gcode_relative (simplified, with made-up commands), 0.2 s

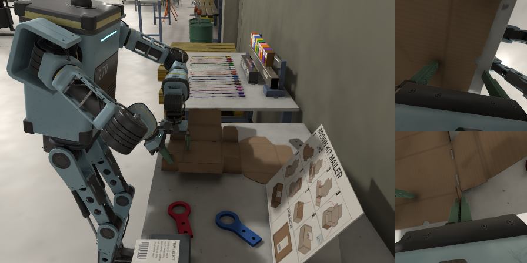R 340 -121 53, 53 1 -85, 1 -100 0, 3. L 333 28 21, 0 0 -100, -100 -1 0, 104. Base. Camera 522 -1150 725, -7 88 -47, 100 8 1

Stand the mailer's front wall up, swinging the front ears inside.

T1 G91 G1 X0.0 Y0.0 Z0.0 A0.0 B0.0 C0.0 S0.0
